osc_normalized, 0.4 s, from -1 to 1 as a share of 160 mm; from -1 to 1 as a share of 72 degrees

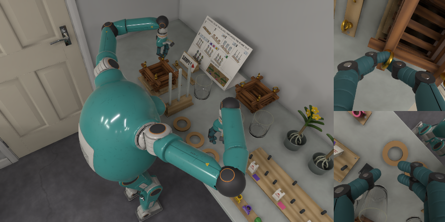R 304 -313 206, -1 -1 -100, -70 71 0, 25, tips 0 -22 146, 12 21 147, -12 20 146. L 438 396 140, -2 0 -100, -93 -36 2, 1, tips 0 0 142, 12 -6 143, -12 -31 146. Base. Camera -233 -705 1178, 34 53 -78, 85 -53 1

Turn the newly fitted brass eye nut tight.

[0.000, 0.000, 0.000, 0.000, 0.000, 0.000, 0.60, 0.000, 0.000, 0.000, 0.000, 0.000, 0.000, 0.000, 0.000, 0.000, 0.018, -0.008, -0.001, -0.007, -0.005, -0.454, 0.99, 0.000, 0.000, 0.000, 0.000, 0.000, 0.000, 0.000, 0.000, 0.000, 0.000, 0.000, 0.000]
